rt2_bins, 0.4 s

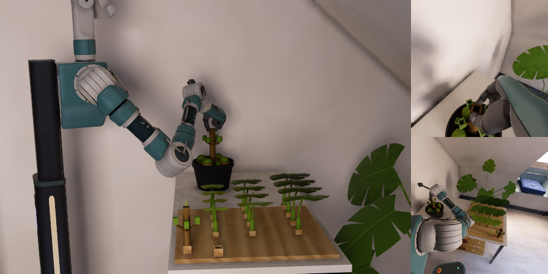R 545 84 245, 3 52 -86, 100 -4 1, 7, tips 16 31 124, 15 62 125, 7 45 63, -10 42 56, -22 42 51. Base. Camera -196 -1810 594, 35 92 -19, 93 -35 -2

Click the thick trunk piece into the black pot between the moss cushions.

0 128 128 122 128 128 128 255 131 146 119 132 110 118 128 128 129 128 128 129 128 128 129 128 128 128
